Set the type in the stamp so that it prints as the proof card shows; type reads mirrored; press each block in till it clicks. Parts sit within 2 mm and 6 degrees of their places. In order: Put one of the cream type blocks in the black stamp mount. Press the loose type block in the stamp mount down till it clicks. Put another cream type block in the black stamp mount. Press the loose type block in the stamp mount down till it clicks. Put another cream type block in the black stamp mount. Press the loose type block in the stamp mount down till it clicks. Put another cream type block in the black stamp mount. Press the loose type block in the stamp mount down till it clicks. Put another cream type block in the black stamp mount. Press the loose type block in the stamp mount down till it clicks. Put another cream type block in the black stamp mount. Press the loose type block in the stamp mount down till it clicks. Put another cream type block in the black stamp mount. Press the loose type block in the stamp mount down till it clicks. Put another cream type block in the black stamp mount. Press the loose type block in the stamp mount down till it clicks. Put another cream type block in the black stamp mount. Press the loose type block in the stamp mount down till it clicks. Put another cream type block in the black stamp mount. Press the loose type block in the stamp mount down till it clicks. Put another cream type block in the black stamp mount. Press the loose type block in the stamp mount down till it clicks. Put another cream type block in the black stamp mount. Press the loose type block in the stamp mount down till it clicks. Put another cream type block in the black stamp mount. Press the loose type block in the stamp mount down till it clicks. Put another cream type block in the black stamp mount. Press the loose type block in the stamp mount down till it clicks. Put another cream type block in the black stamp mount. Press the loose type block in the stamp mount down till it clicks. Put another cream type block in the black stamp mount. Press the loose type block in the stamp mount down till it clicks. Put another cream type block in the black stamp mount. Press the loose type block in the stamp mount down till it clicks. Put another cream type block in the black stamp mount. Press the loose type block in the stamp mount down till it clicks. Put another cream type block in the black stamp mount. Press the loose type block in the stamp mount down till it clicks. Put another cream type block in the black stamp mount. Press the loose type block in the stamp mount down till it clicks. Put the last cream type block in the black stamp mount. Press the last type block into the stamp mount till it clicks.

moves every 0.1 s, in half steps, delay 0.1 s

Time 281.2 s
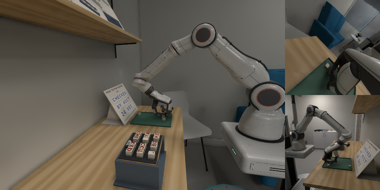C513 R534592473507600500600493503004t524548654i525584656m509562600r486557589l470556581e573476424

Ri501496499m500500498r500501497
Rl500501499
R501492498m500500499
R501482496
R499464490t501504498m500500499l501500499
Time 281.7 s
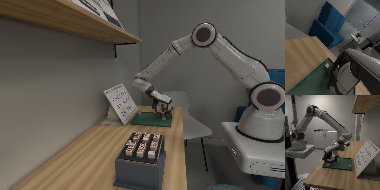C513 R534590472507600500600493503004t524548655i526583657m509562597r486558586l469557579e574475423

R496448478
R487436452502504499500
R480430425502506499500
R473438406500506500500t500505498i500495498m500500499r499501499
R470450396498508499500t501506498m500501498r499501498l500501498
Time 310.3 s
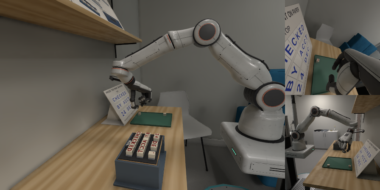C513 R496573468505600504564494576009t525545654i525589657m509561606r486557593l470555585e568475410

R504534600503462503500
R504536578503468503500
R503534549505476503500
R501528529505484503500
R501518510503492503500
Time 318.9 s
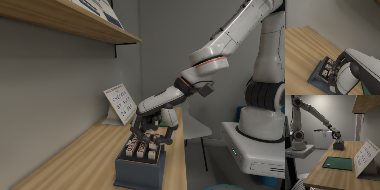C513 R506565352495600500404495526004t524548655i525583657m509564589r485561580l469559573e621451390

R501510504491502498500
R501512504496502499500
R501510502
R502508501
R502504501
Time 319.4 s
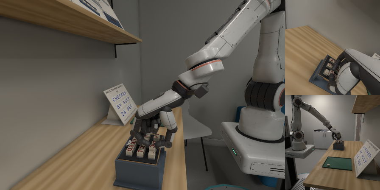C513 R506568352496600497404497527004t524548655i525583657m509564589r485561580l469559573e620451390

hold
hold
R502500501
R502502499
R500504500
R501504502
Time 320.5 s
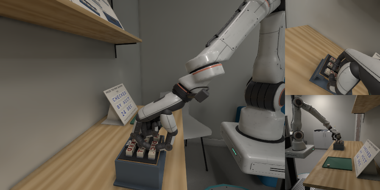C513 R506570351495600497404497527004t524548655i525583657m509564589r485561580l469559573e619451389

R501498502t500502499i500498499
R502496501t500499500i500501500
R502494501t500498500i500502500
R502490501505500503500i500502500
R502484501512500505500t500504500i500496500m499498517r501496514l501496512
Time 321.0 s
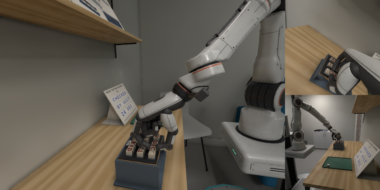C513 R507569351495600498404496527007t524547655i525585657m509564589r485561580l469559573e620451389

R502486499t500506500i500494500
Rt500506500i501494500r500498510
Rt500504500i501494500
Rt500503500i501494499m500500501
R501500504t500503500l501500500
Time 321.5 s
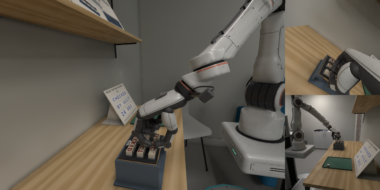C513 R507567351493600502404493527000t524554655i527576657m509562605r486557594l469555585e620451389

R501502504t500504500
R501506502t500504500
R501508502t500501499i500498499
R502512501t500501498i500496498m500500497r500500497l500501498
R502516501i500496499m500500495r500500496l501500496
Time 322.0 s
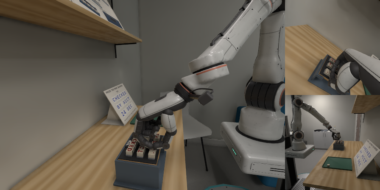C513 R506569352493600502404493527000t524557654i527575656m509562605r486557593l470556584e619451389

R502520501t501504498i501495498r500500496l501500496
R503522503t501507498i501493498m500500495r500500496l501501496
R505522503m500500496r500500496l501501496
Ri501494498m500500496r500501496
R503522503m500500496r500501496l500501497
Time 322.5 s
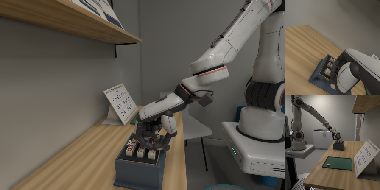C513 R506570351493600501404493527000t524557653i527573655m509562597r486557586l470557578e619451388

Rm500500496r500501496l500501497
R503520503m500500496r500501496l500501497
R503508503m500501496l500501497
R503498503m500501497r499502498
R504492507m500502498l500501499
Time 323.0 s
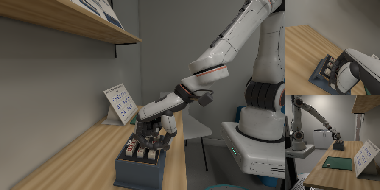C513 R506570352493600502404493527000t524557654i527573656m509563590r486559581l469559573e619451388

R504486514r499502499
R506480531499500498500m500501499r500502499
R510480553499500496500
R518482582498500492500t501502498i500499498m500499503r500499502l501499502
R522486606497498490500t501494500i499508500m500499505r500499505l501497508
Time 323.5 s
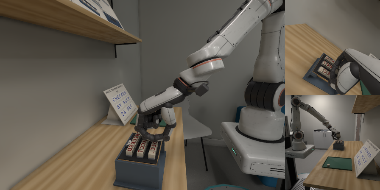C513 R509566363497600501404497527000t524557654i527573656m509564590r486561580l469559573e626450393

R524490618498498492500t500488501i498514501m499498513r500496510l501498506
R526494621498498494500t500489501i498513501r500498510l501498508
R527496623500498494500r500499507l501499506
R527498623500498494500m500500503r500500503l500499503
R526502621503498495500m500500503r500500502l500500501
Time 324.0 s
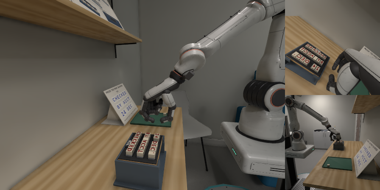C513 R517565395504600498403505524009t524545655i525589657m509562603r486557593l470555584e638451394

R526504619503498497500
R527508617503498497500
R527510617503498497500
R530512620503498497500
R530514620503498497500
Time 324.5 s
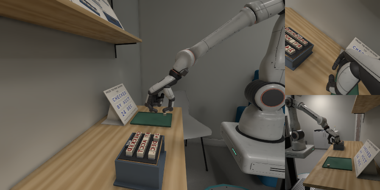C513 R524567426506600497402506521009t524545655i525589657m509562605r486557594l470555584e636451390

R530516620504498499500
R530520620504498499500
R532524620504496499500
R529524616504496501500
R529528616503498503500
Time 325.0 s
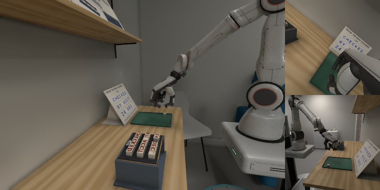C513 R532572458505600498402505518009t524545655i525589657m509562605r486557594l470555584e624450398

R529534614503498503500
R527538598503498505500
R523540579503498505500
R516536552504498507500
R510532528505498509500
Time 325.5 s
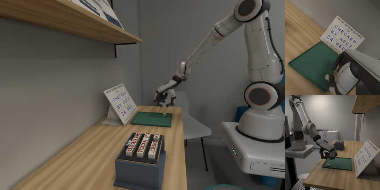C513 R538581483499600499401499516009t524545655i525589657m509562605r486557594l470555584e615454415

R505522511504500507500
R502512501504500507500
R501506498
hold
R499500498
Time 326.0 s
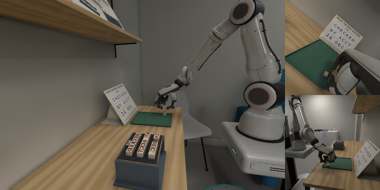C513 R538585485493600501401493516009t524545655i525589657m509562605r486557594l470555584e614455417

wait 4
R501500498
R501500496
hold
hold
hold
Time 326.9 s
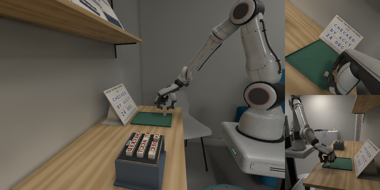C513 R538585484493600501401493516009t524545655i525589657m509562605r486557594l470555584e614455417

R500506492
R498514486
R498520486
R499520490500502500500
R500518494
R499514498
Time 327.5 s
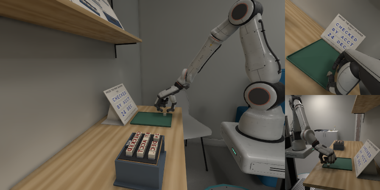C513 R537589481493600501402493516009t524545655i525589657m509562605r486557594l470555584e613455418

R500510500
R502506499
hold
R502500499
hold
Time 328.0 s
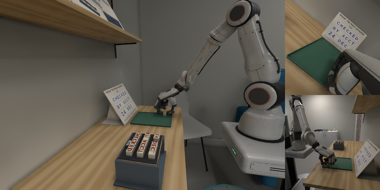C513 R537592482493600501402493516009t524545655i525589657m509562605r486557594l470555584e612456420

Rt500505500i501495500
hold
Rt500504500i500495500
Rt500503500i500495500
Rt500500499i500497498m500500499r500500499
Rt501501498i501497497m500500496r500500496l500501497
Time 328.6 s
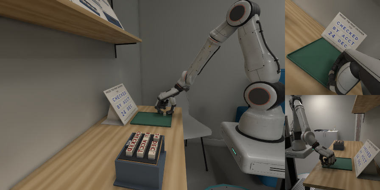C513 R537592482493600501402493516003t524549655i525584658m509562605r486557594l470555584e612456420

Rm500500496l501500496
Rt501505498i501496499m500500496r500500496l501501496
Rt500506498m500500496r500500496l501501497
Ri500495499m500500496r500500496l500501497
Rt500506498i500494498m500500496r500501496l500501497
